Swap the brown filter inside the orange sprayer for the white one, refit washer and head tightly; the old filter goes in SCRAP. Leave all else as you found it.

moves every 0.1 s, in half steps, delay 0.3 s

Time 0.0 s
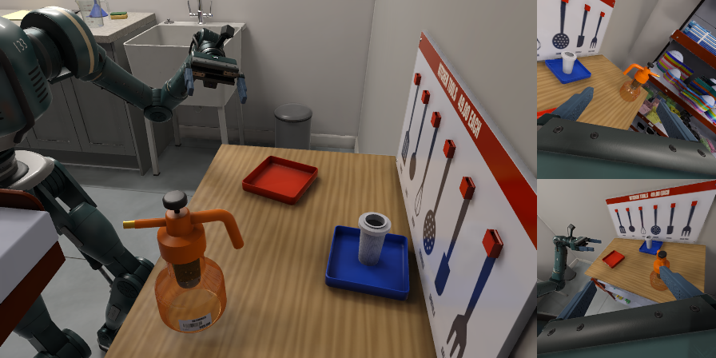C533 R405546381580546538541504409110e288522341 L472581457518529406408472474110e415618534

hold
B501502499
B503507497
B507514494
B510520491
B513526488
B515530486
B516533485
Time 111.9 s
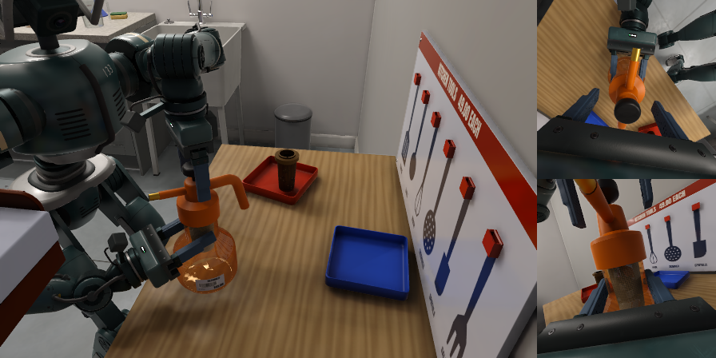C533 R470620393583479552553499415061e354614347 L469592391501600500456500590091e465557464

L500480500
hold
hold
R500494497500502500500 L500496503496500498500
R499488493500504500500 L498488507492500496500
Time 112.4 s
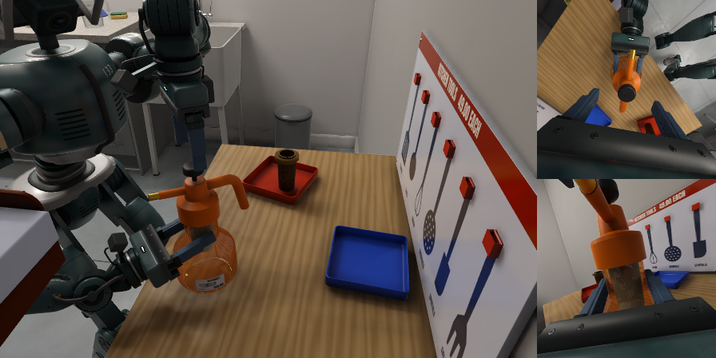C533 R470620393583479552553499415061e354614347 L469580392501600500456500590091e458551462

R498478478500506500500 L495476514486500495500
R496476460502510499500 L490468520481500492500
R492480438500512497500 L488464530476500488500
R491488426499514498500 L485464540469500486500
R491494426500514500500 L480470546467500487500
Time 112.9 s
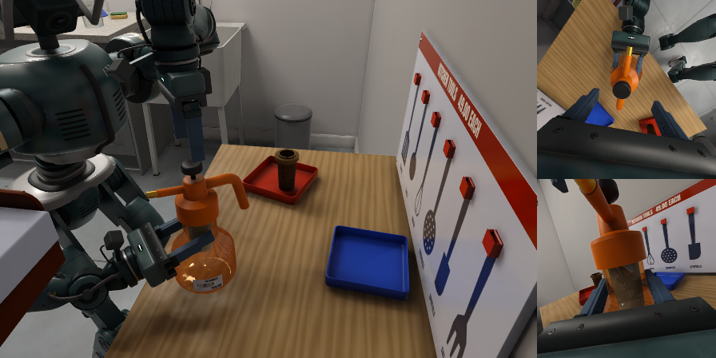C533 R470617390585479549550499413061e353613346 L468576393504600493456508590091e462549466

R492498441500512500500 L478480550469500486500
R495502458500508500500e490488497 L475486553469502486500
R499502476e498492497 L475488553469502486500
R500500490502502499500e500500500 L479490547474500490500
L482492539480500490500
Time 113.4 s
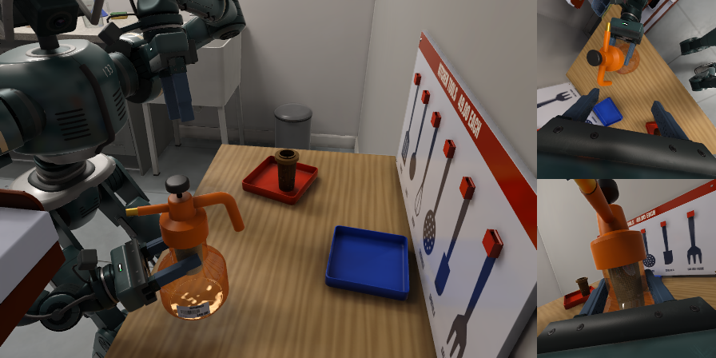C533 R468615373590479539540499408061e346610346 L463569404516593466459538583091e475545488

L485494527487500493500
L492496516492500496500
L498500507
L500500503
L500500500500502500500
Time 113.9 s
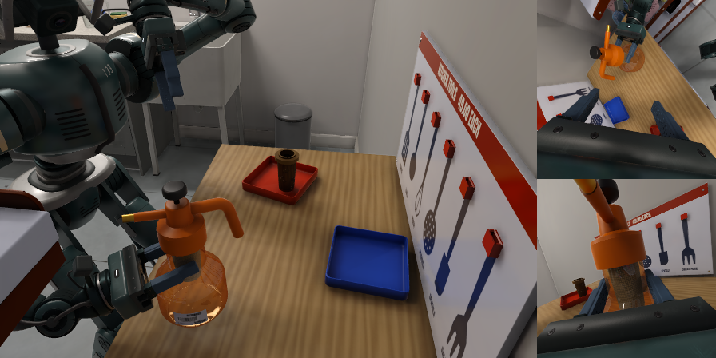C533 R468615371590478538538499408061e346609345 L458567414524582448464557574091e481545505

L500500500
L500502500500500500500
hold
R500500500
R500510500
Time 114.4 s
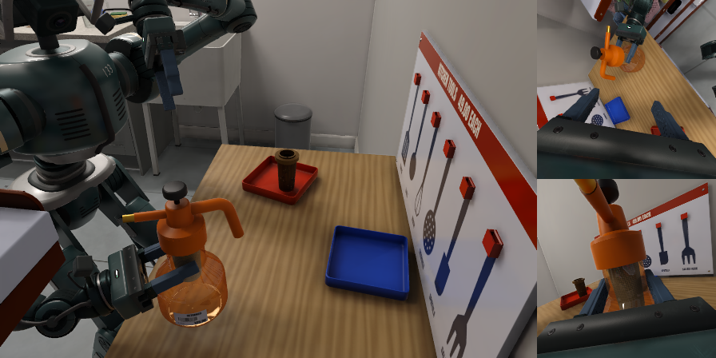C533 R468616371590479538538499408061e346609345 L458567415524582447464558573091e481545506

R498520501
R498520501
R500514500
hold
R500502500
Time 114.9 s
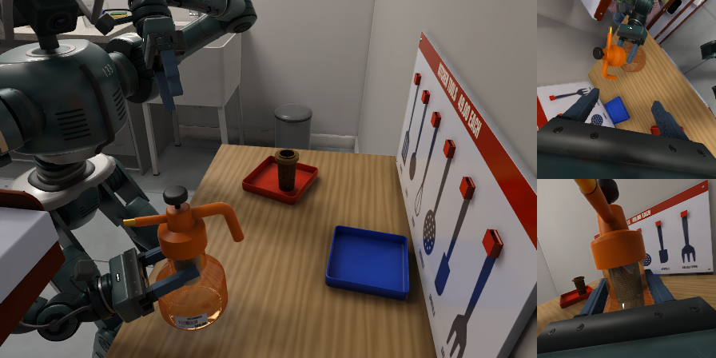C533 R468618371590479538538500408061e346610346 L458567415524582447464558573091e481545506

hold
hold
R500500500
R500502500500500500517
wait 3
R499502498
